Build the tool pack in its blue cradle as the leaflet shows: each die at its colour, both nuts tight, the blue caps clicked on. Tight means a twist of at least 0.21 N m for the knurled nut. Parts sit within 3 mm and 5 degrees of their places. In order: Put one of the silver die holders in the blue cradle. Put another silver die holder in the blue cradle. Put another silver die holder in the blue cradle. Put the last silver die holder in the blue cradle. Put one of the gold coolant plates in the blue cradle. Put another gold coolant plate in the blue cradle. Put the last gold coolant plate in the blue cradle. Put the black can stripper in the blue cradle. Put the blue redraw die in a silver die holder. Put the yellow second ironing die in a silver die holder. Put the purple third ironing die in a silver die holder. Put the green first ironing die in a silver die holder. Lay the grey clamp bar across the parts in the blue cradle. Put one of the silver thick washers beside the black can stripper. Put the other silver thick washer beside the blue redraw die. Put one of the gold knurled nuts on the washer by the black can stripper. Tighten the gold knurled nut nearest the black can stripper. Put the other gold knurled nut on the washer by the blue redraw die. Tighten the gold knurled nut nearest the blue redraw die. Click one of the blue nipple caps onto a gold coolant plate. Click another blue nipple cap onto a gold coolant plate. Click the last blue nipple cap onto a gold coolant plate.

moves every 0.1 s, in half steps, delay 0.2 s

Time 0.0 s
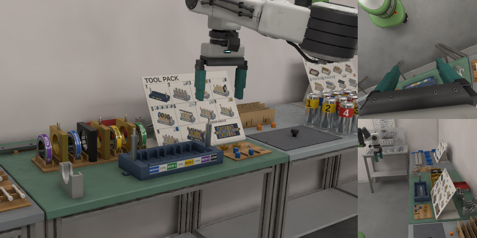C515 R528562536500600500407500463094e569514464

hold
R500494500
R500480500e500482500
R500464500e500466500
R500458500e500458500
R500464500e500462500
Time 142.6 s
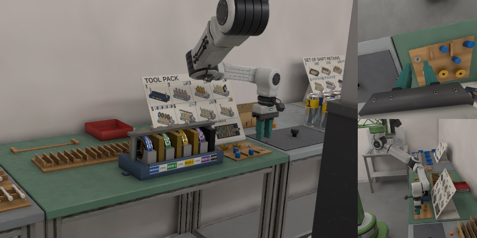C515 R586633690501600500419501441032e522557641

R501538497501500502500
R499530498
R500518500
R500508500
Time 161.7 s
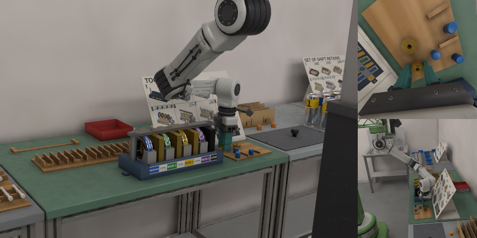C515 R549643685500600500536500407031e498569621

hold
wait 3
R500468500
R499434498
R499404498e474466510
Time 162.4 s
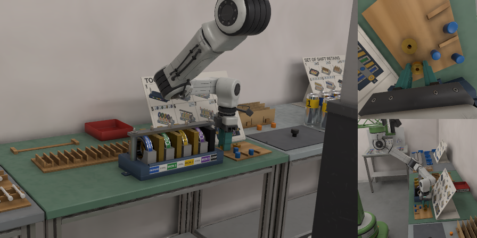C515 R549640685500600500536500407030e497568622

R495388494e468458512
R479386474e454460497
R462396451e443468476
R447414432e434478453
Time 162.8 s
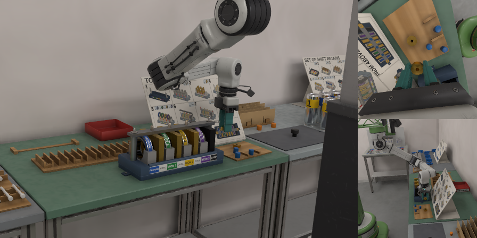C515 R547618683500600501536501407030e490560622

R439432425e435486442
R446452430e445492444
R459470444e461494454
R473496466
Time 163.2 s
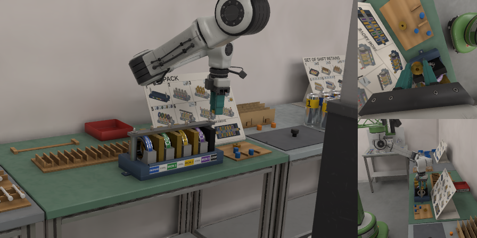C515 R537604670500600501536501407030e479557614

R485518483
R495518494
R499506498
hold
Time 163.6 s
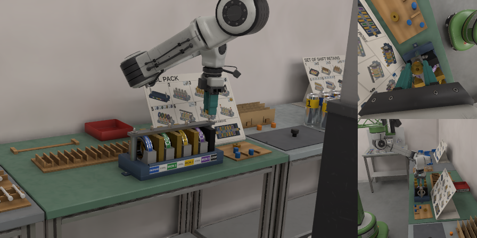C515 R532604663500600500536500407030e473558606

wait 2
R502502499
R502506499
R500510500
R500510500
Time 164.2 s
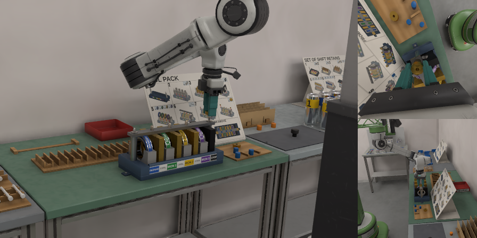C515 R532605663500600500536500407030e474559605

R500508500
R500508500
R500508500
R500508500
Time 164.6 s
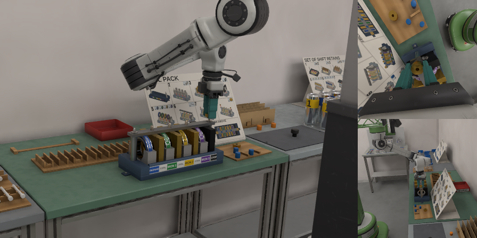C515 R532607663500600500536500407030e474560605

hold
hold
R500502500500526500500
R500502500500556500500e488476508
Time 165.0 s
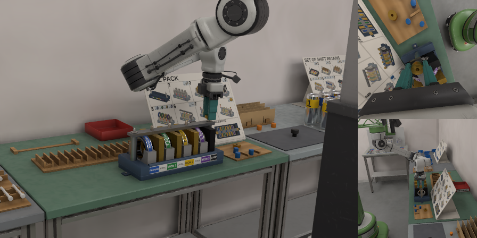C515 R532608663500600500536500407030e474560604

R500502500500580500500
R500502500500596500500e482460513
R500502500500604500500
R500502500500606500500
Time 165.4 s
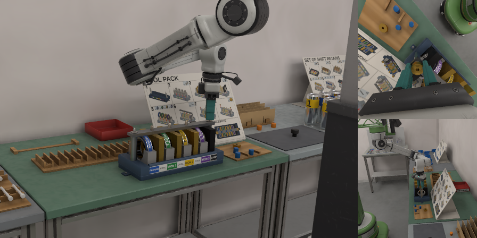C515 R532608663500600500482500402029e471554607

R501502502500606500500e486460513
R501502502500606500500
R501502502500608500500
R501502502500608500500e493464514
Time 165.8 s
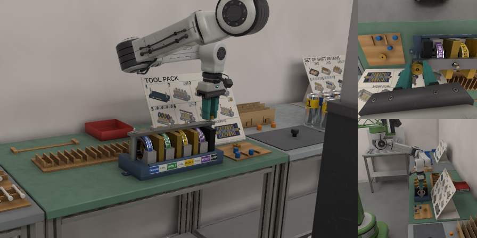C515 R532608663500600500418500443029e469545609

R501502502500606500500
R501502502500606500500
R501502502500606500500e498468514
R501502502500606500500
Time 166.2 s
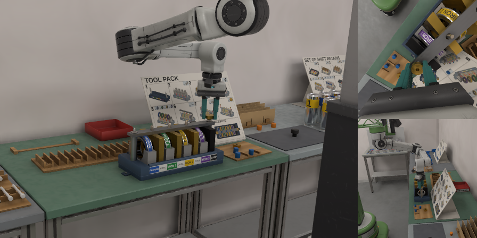C515 R531608663500600500402500519029e467539612

R503502503500606500500e500470515
R503502503500606500500
R503502501500608500500e501472513
R503502501500608500500
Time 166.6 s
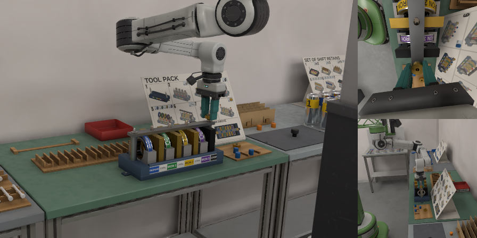C515 R531608663500600499443501582029e467532614

R503502501500606500500
R504502500500606500500e503476512
R504502500500606500500
R504502500500606500500
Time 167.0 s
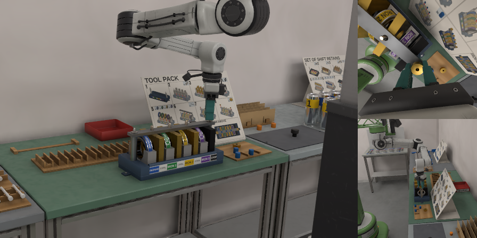C515 R531608663500600499519501598029e467527617

R504502500500608500500e502478510
R504502498500608500500
R504502498500606500500
R504504498500604500510e504480509
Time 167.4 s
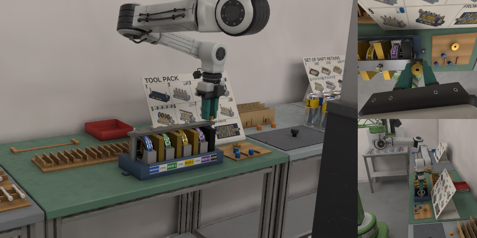C515 R531608663500600500583500556029e468522618

R504504498500590500500
R504504498500564500500
R502502499500514500500
R500500500500462500500
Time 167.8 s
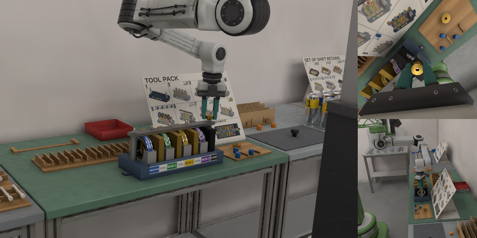C515 R532609663500600500600500495037e469519620

R500498500500424500500e498510496
R500500500500406500500
R500500500500400500500e497518493
R499500498500398500500
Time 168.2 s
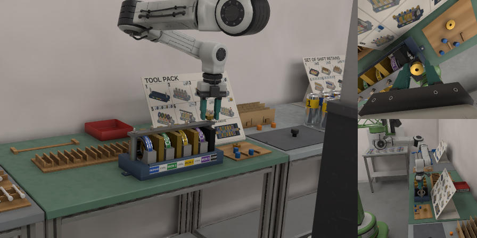C515 R532609663500600500591500541039e468522619

R500498500500396500500e497516493
R502498499500396500500
R500500500500398500500e499518494
R500500500500398500500
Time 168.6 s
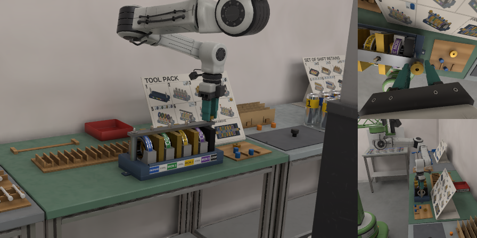C515 R532608663500600500537500593039e467526617

R500500500500398500500
R500500500500398500500e501522493
R499500498500398500500
R500498500500396500500
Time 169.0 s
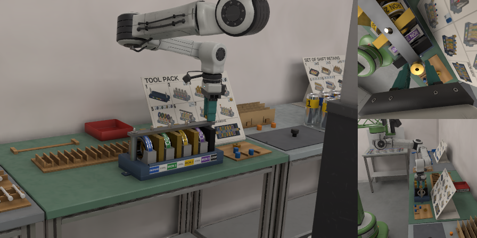C515 R532609663500600499462501593039e467531615

R502500499500396500500e500524491
R500500500501398502500
R500500500500398500500
R500500500500398500500e504530489
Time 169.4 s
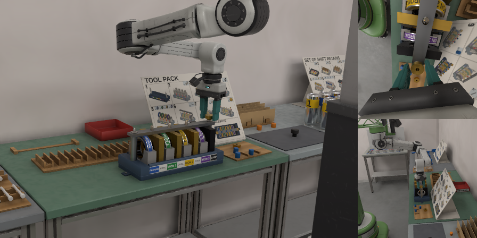C515 R532609663500600500412500548039e467535613

R500500500500398500500
R500498500500396500500e504528489
R499500498500396500500
R500500500500400500481
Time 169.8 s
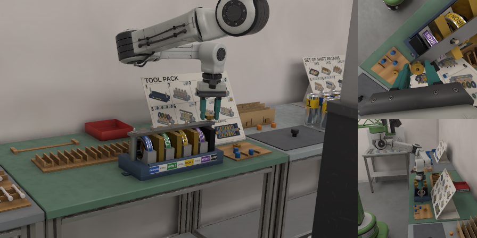C515 R531609663500600500407500464039e468543610

R500500500500416500500e507526490
R500498500500434500500
R500498500500462500500
R502500499
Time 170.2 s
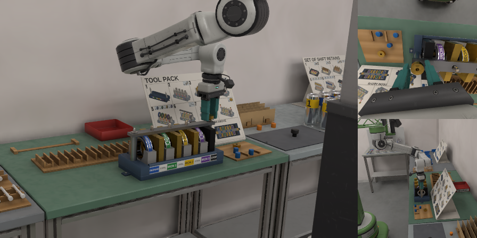C515 R531609663500600500446500416031e469549608

hold
hold
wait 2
R502500499500526500500
R502500499500554500500
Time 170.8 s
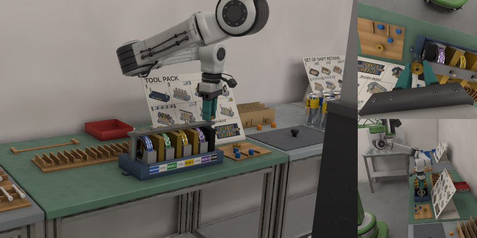C515 R531609663500600500451500413031e470550608

R502500499500578500500e492470510
R502500499500594500500
R501500497500602500500
R499500498500602500500e492462512
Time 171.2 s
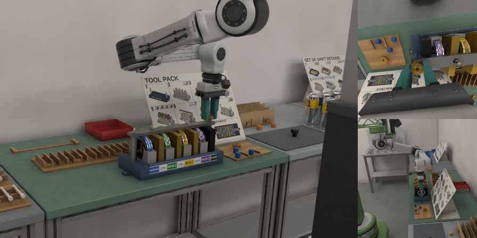C515 R531609663500600500418500443031e469546609

R499500498500602500500
R500500500500602500500
R500500500500602500500
R500500500500602500500e500468513
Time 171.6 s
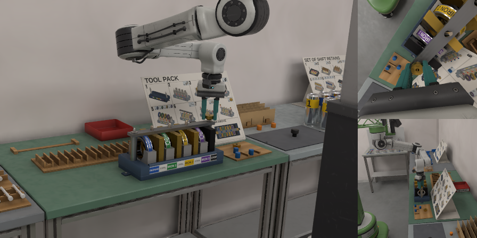C515 R531609663500600500401500515029e467539612

R500500500500602500500
R500500500500602500500
R500500500500602500500e501472513
R500500500500602500500
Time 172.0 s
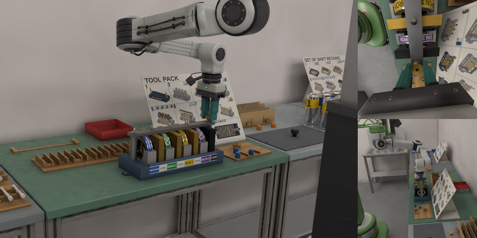C515 R531609663500600500447501585029e467532614

R500500500500604500500
R500500500500604500500
R502500499500602500500e502480508
R502500499500602500500
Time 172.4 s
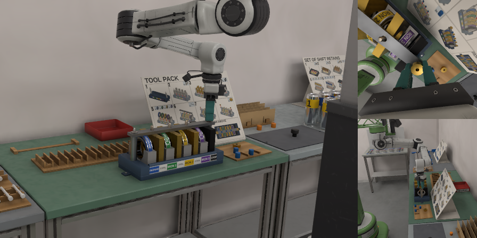C515 R531609663500600500512500599029e467528616

R502500499500602500500e502478508
R502500499500602500500
R501500497500602500500e504478509
R499500498500600500510
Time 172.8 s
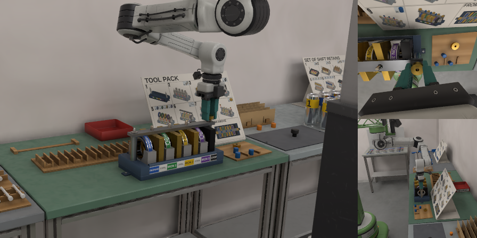C515 R531609663500600500583500556029e468522618

R499500498500586500500
R499500498500562500500
R500500500500512500500
R500500500500460500500e500500500
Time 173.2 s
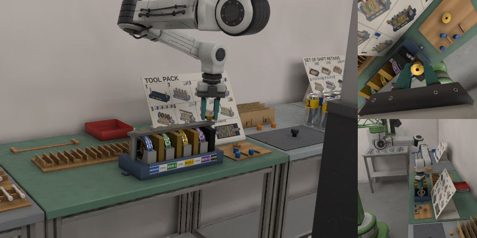C515 R531609663500600500600500496039e468520619

R500500500500424500500
R500498500500404500500
R500498500500398500500
R500498500501396502500e497514495
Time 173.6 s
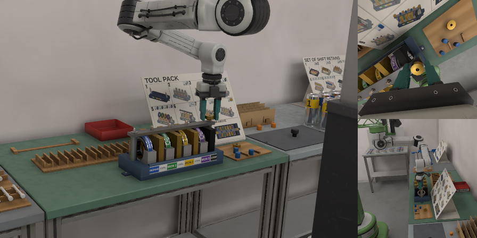C515 R531609663500600499590500543039e468522618

R500500500501396502500
R503500501500398500500e497518493
R500500500500398500500
R500500500500396500500e498520492
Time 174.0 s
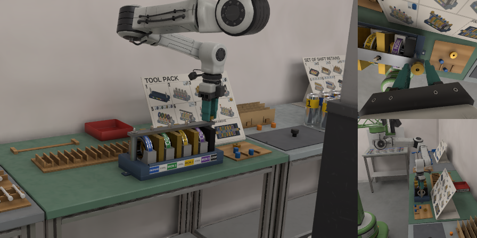C515 R531609663500600500535500594039e467526617

R500500500500396500500
R500498500500396500500e498522490
R500500500500396500500
R500500500500396500500e500524491
